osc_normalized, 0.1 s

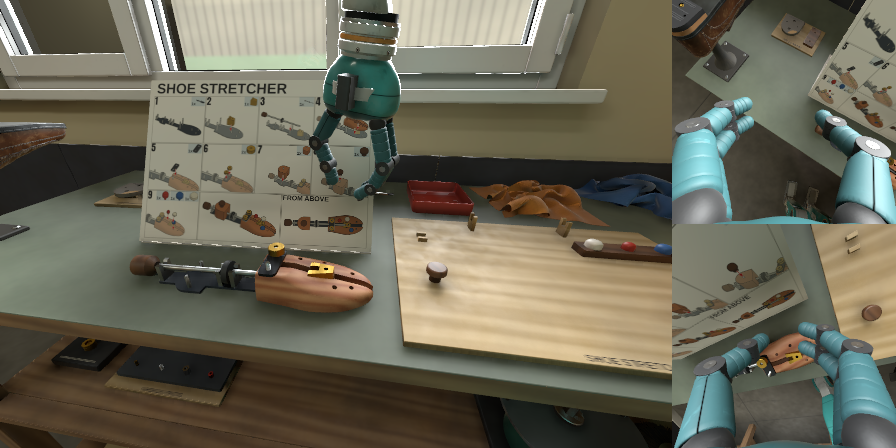R 541 -71 139, 19 7 -98, -57 -81 -17, 32, tips 0 -25 145, 12 24 147, -12 24 146. L 507 349 259, 60 16 -79, 26 -97 0, 69, tips 0 44 145, 12 -43 147, -12 -43 147. Base. Head -7 28. Camera 197 -11 252, 88 -11 -46, -12 -99 0

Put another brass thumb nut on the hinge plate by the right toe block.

[0.011, -0.144, 0.007, 0.015, -0.100, -0.041, 0.49, 0.000, 0.000, 0.000, 0.000, 0.000, 0.000, 0.000, 0.000, 0.000, 0.000, 0.000, 0.000, 0.000, 0.000, 0.000, -0.11, 0.000, 0.000, 0.000, 0.000, 0.000, 0.000, 0.000, 0.000, 0.000, 0.000, 0.000, 0.000, 0.000, 0.000]
